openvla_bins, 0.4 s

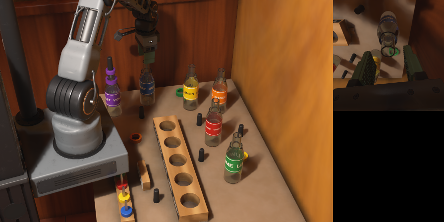R -74 -203 1786, 0 78 63, -36 -59 72, 50. Base. Camera 1178, 0 -78 -63

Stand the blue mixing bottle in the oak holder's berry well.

127 149 144 128 129 127 136 128 128 128
